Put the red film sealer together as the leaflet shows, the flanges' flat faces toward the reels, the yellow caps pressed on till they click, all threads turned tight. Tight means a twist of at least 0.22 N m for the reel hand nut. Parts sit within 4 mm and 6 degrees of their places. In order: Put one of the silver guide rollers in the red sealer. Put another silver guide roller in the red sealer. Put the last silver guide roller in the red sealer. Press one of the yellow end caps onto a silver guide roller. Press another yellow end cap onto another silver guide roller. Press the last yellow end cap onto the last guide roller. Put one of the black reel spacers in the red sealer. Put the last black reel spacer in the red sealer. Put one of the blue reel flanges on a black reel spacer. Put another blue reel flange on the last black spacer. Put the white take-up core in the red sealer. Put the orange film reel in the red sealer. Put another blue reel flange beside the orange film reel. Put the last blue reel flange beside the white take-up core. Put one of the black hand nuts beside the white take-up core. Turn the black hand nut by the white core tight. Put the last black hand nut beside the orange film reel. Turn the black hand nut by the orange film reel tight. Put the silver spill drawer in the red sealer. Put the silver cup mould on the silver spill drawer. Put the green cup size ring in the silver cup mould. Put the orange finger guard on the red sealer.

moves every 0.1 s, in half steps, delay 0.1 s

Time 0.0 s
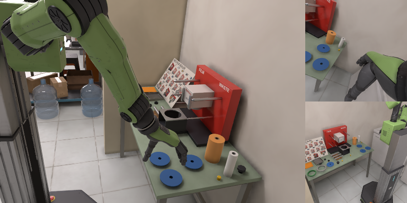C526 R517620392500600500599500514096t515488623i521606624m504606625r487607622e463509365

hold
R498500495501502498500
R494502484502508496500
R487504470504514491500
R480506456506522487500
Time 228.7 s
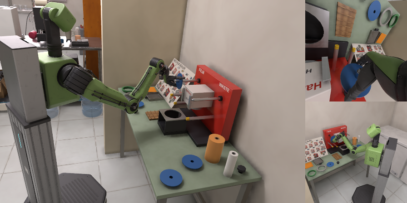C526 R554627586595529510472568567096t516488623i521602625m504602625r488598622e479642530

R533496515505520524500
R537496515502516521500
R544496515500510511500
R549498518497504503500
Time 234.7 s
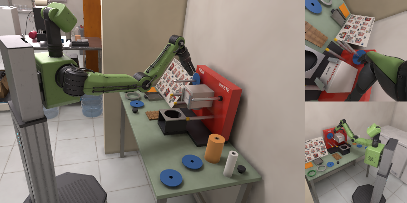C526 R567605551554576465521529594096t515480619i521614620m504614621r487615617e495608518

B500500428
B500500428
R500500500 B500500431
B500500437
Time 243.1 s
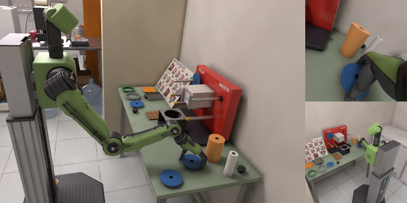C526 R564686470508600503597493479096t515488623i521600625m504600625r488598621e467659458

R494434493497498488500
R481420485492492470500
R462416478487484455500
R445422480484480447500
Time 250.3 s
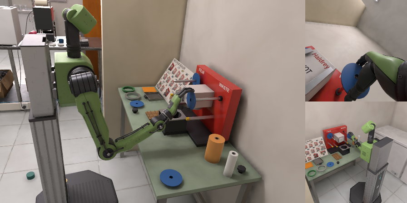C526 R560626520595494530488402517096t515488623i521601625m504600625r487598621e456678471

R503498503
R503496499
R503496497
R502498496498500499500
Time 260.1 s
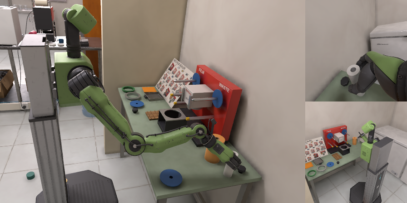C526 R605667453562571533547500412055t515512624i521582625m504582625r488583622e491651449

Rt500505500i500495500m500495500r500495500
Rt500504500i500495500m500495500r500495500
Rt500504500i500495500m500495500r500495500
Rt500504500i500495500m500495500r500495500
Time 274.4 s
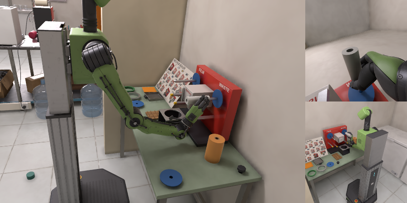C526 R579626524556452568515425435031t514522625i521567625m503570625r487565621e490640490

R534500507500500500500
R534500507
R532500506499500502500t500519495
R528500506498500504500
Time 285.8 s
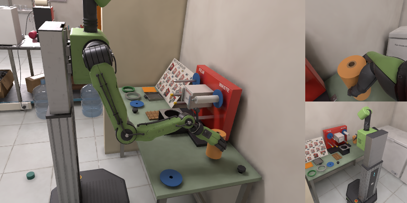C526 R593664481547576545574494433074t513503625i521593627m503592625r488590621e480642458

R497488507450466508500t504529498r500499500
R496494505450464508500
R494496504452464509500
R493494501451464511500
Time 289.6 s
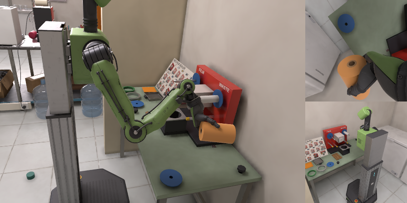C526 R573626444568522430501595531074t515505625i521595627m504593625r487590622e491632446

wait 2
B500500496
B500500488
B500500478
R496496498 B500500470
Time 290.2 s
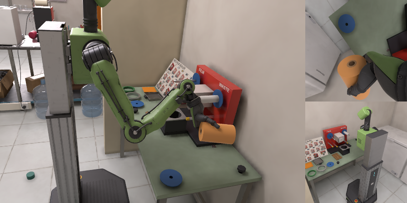C526 R571626440567522429502595531074t515505625i521595627m504593625r487590622e489632444

B500500463
B500500455
B500500448
R498498499 B500500441
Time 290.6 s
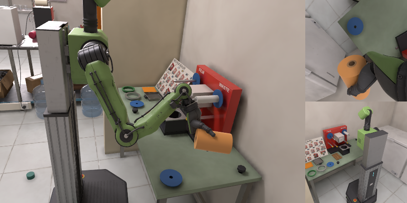C526 R561626422557522421506595531074t515505625i521595627m504593625r487590622e479632435

B500500435
B500500431
R497496501 B500500427
B501500423
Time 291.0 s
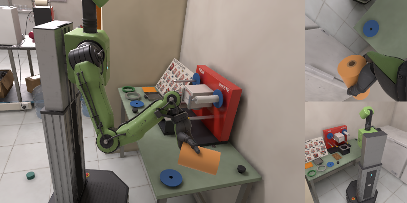C526 R539626396541522411512595529074t515505625i521595627m504593625r487590622e461632424

B501500420
B500500419
B500500418
B500500417
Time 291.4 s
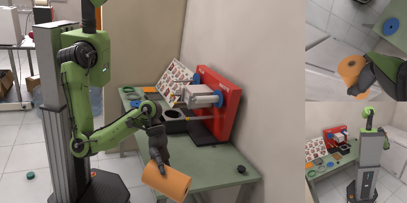C526 R507626370518522404518595525074t515505625i521595627m504593625r487590622e437632417

B500500419
B500500421
B500500424
B500500427
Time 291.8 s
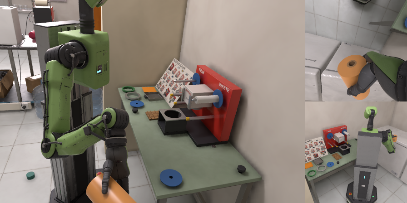C526 R469626353494522403524595520074t515505625i521595627m504593625r487590622e413632415

B501500432
B501500437
Rt502527498i500493502m499486500r501497500 B500500443
R501496503 B500500450
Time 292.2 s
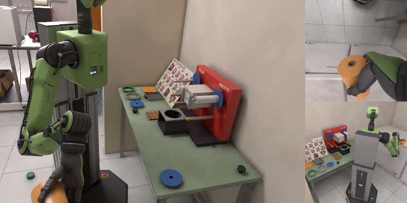C526 R436626346475522406527595515074t515505625i521595627m504593625r487590622e394632418

B500500458
Ri500489502r500501500 B500500466
B500500474
B500500482
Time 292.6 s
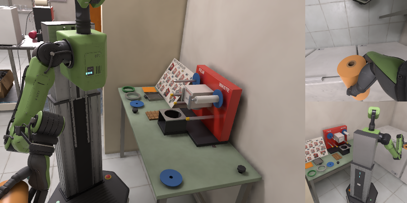C526 R415626345464522410529595512076t516504625i521597627m504592626r488590621e384632421

R504496502i500491501m500488499r500497500 B500500490
B498500497
B492500501
B482500501
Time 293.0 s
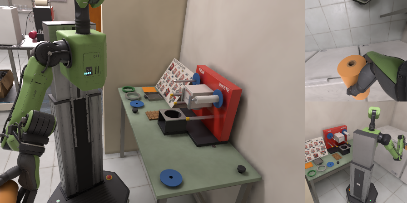C526 R411626346461522411530595511074t516505625i521595627m504592626r488590621e382632423

Rt499527497m500486499r500498500 B472500501
B463500501
B456500501
B449500501
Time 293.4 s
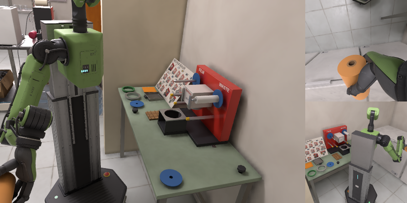C526 R403626356461522411530595511074t516505625i521595626m504593626r488590621e372632435

B443500501
B438500501
B435500500
B432500500
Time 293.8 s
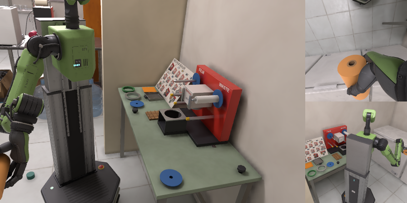C526 R387626376461522411530595511074t516505625i521595626m504593626r488590621e356632456

B431500500
B432500500
B433500500
B436500500
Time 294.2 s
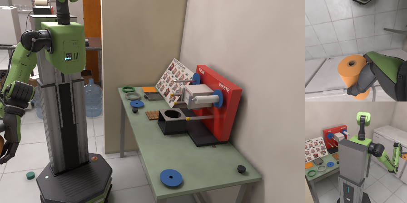C526 R369626400461522411530595511074t516505625i521595626m504593626r488590621e338632480

B441500500
B447500499
B454500499
B461500500
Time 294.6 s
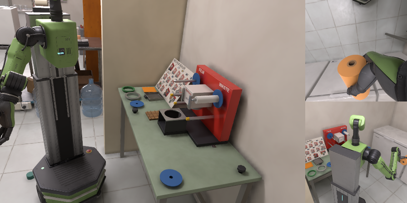C526 R353626420461522411530595511074t516505625i521595626m504593626r488590621e324632498

B470500500
B479500500
B488500500
B496500501
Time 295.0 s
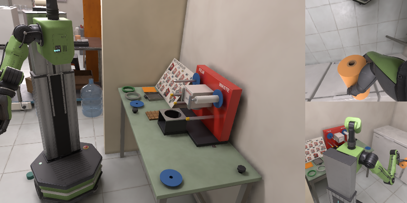C526 R346626430461522410530595511074t516505625i521595626m504593626r488590621e318632506

B501500505
B501500512
Rt498527497 B500500520
B500500527
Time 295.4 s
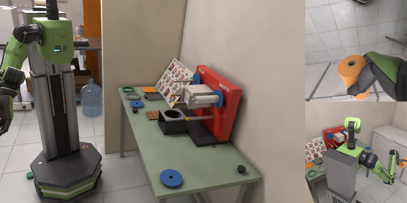C526 R349626429463522410529595512074t516505625i521595626m504593626r488590621e319632505

B500500534
R504498502 B500500540
B500500546
B500500552
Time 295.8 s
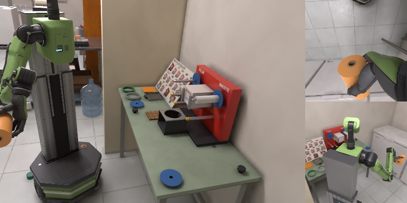C526 R369626430474523406528595515074t514505625i521595626m504593626r488590621e332632502

R501496503t501527498r500496501 B500500558
B500500563
B500500568
B500500571
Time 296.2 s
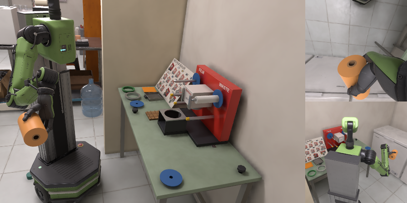C526 R399626436491523403525595520074t515505625i521595626m504593626r488590622e351632499

B500500575
B500500577
R501496503 B500500580
B500500583
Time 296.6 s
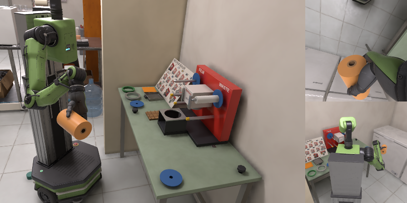C526 R435626450513523404520595525074t515505625i521595626m504593626r488590622e374632501

B500500584
B500500584
B500500584
B500500583
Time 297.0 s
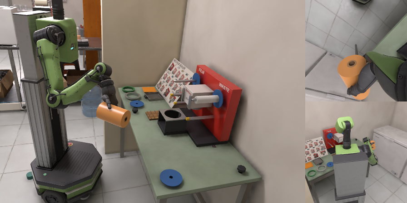C526 R467626472534523409514595529074t515505625i521595626m504593626r488590622e393632507

B500500582
B500500580
B500500578
B500500576
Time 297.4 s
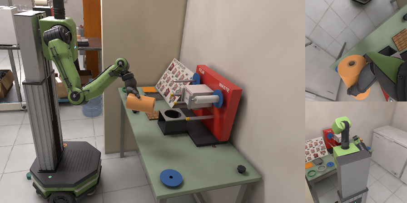C526 R497626508558523422505595531074t515505625i521595626m504593626r488590622e419632523

B500500571
B500500566
B500500562
B500500558
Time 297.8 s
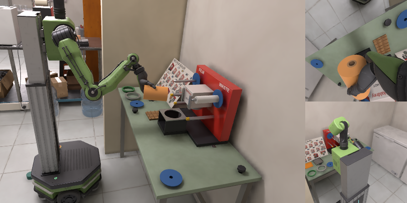C526 R513626540573523436498595532074t515505625i521595626m504593626r488590622e433632538

B500500552
B500500545
B500500539
B500500533
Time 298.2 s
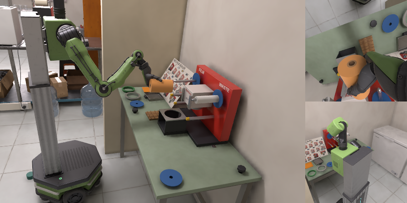C526 R520626565582523448494595531074t515505625i521595626m504593626r488590622e441632550

R496498498 B500500526
B500500519
B500500512
R498496499
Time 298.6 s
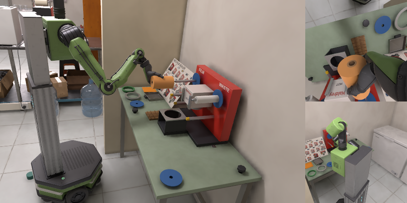C526 R522626577586522454492595530074t515505625i521595626m504593626r488590622e443632555

hold
hold
hold
hold
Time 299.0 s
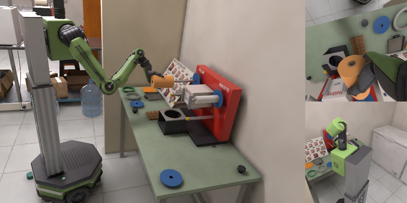C526 R522626578586522454492595530074t515505625i521595626m504593626r488590622e443632555

hold
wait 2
R500496500502500496500
R504496502
R508498501502500496500
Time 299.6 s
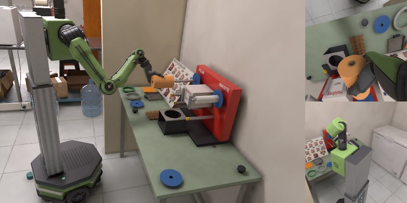C526 R523626577586521454493595531074t515505625i521595626m504593626r488590622e443632555

R514498504503500499500
R515496507
R515496507
R513496506
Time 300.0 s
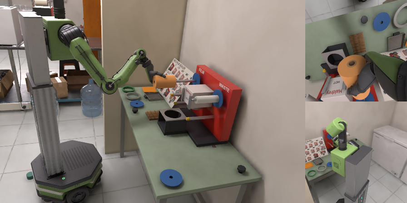C526 R526626578586522454493595532074t515505625i521595626m504593626r488590622e444632556

R513496506503500499500
R508496506
R502496505
R500494504
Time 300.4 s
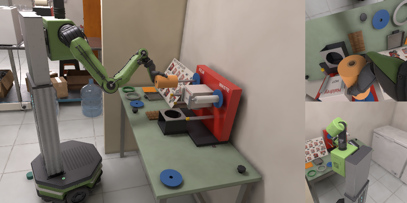C526 R528626579586522455493594533074t515505625i521595626m504593626r488590622e446631558

R500494500
R499494497t501527498m499485500r501496500
R499496497
R499498497
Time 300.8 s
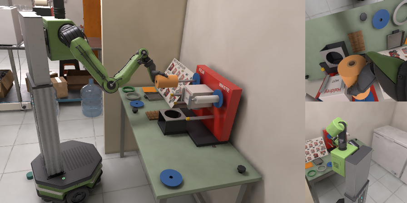C526 R529626579586522455493594533074t515505625i521595626m504593626r488590622e446631558

R499500497
R501500498
R500500500
R498500504
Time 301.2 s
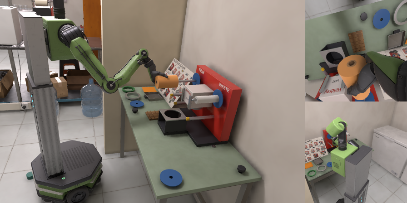C526 R529626579586522455493594533074t516505625i521595626m503593626r488590622e446631558

hold
R501496503
R505494502
R510494502
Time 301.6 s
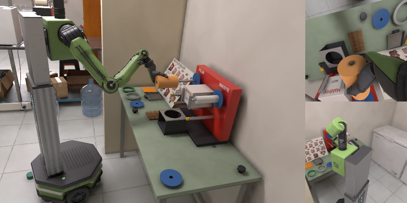C526 R530626579586522455493594533074t516505625i521595626m504593626r488590622e446631558

R509494504
R504496502502502501500t499527497i500493501
hold
hold
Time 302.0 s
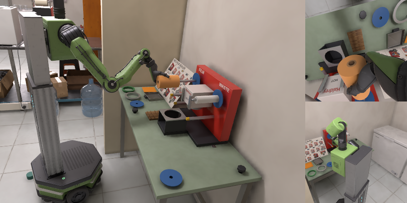C526 R531626580586523454493594534074t516505625i521595626m503593626r488590622e447630559

R519496506
R543496513504500500500
R558496517506500501500
R565496521506500501500
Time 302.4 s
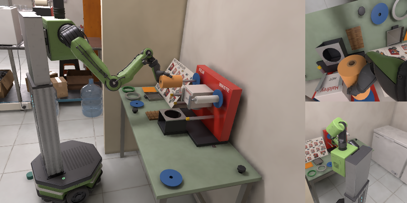C526 R539626582586525455492593536074t516505625i521595626m503593626r488590622e451627564

R568496520506500501500t498527498
R566496519506500501500
R560496518506500501500
R554496518506500501500
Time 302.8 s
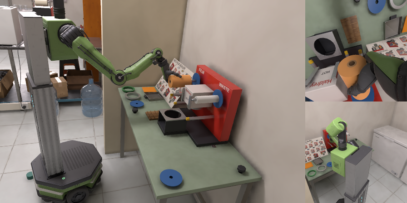C526 R553626586585528456491591541074t515505625i521595626m503593626r488590622e459620572

R544496515506500501500
R534496513
R525496509503498499500
R518496508503500499500
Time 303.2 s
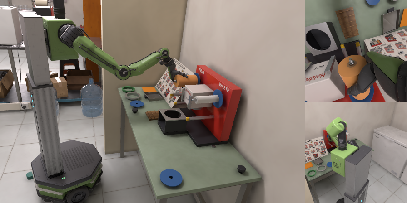C526 R562626588585530457490590543074t514505625i521595626m504593626r488590622e463614576

R508496506502500501500
R503496503
hold
hold
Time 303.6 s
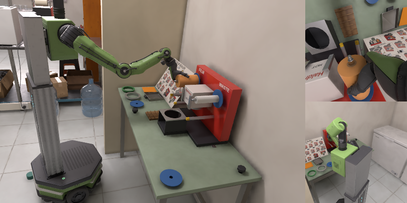C526 R563626589585531458489589544074t516505625i521595626m504593626r488590622e464612577

R500498500500500500500
hold
hold
hold
R499498502
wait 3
Rt499526498i501494501m500486499r500496500
R500500500t499512500i500497501m500493500r500498500
Rt500499500i499500500m500500501r500501500
Rt500499500i500501500m500502500r500502500
R500498500t500498500i500502500m500503500r500503500
Rt499497500i500503500m500504500r500504500
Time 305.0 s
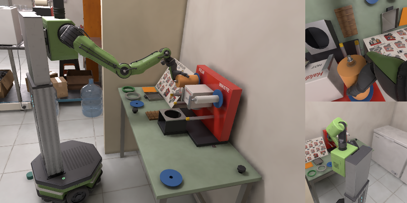C526 R563626589585531458490589544078t516502625i521597626m504595626r488591622e464612578

Rr500504500
Rt500498500i500501500
Ri500499500
R496496505
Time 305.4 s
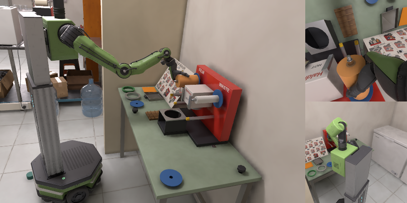C526 R563626589585531458490589544086t516499625i521602626m504598627r488596622e464612577

R490490513502498501500
R479484528504500502500
R469476543510502502500t500497500m500501499r500504500
R455476550520512500500t500488498i500510496m500510498r500513499
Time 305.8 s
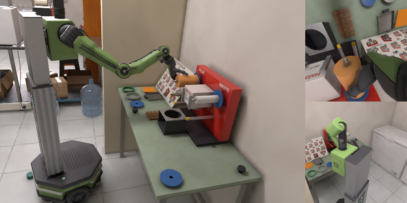C526 R558623594585533459489587548086t516498625i521600626m504598626r488597622e463613580

R442478551533528500500t499482494i500515493m500516495r500517496
R435486541541540501500i500511494m500513495r500513495
R438496531543544502500t500493496i500504498
R441508524540546503500i500501500
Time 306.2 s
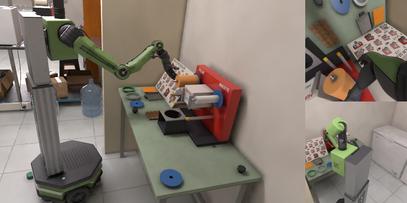C526 R545620603573546449505571571096t515480619i521613619m504614621r488614617e459618583

R441514519540546503500
R438520516540546503500
R435528512540548503500
R431534511540548503500
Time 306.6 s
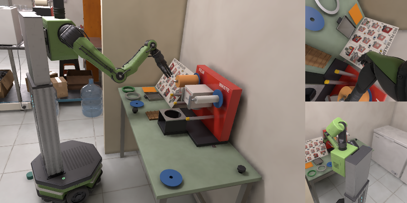C526 R531625607553564444532547582096t515480619i521614620m504614621r488615617e453625583

R428542509540548505500
R424554507540546505500
R419564505541546506500
R417572504541546506500
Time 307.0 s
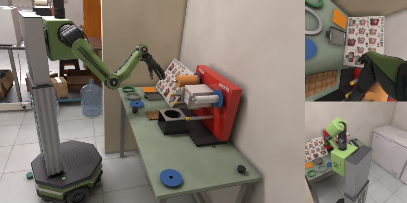C526 R513637609532581451559523577096t515480619i521614620m504614621r488615617e442635578

R420578503543546506500
R428582505543544506500
R436586506544542505500
R443588509546540505500
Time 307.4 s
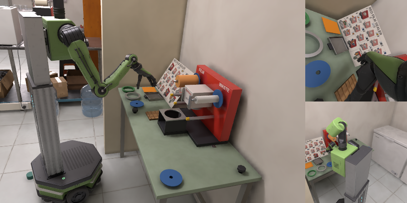C526 R497655610516595473582503558096t515480619i521614620m504614621r488615617e423646568

R453586512546540505500
R465574510540534505500
R477558507531526505500
R486538507521516503500
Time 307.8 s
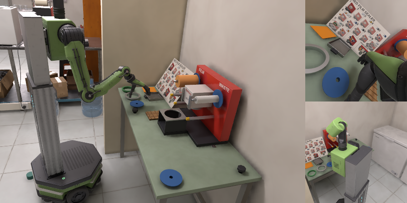C526 R488672613508600499593493535096t515480619i521614620m504614621r488615617e409649560

R491522505513510501500
R495510502
R497504501502502501500
R500500500
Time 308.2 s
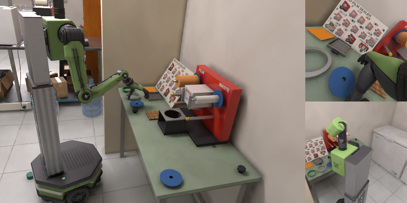C526 R487675614507600504595492530096t515480619i521614620m504614621r488615617e406650559

hold
hold
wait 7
R495520515502496501500
R491538529503494503500
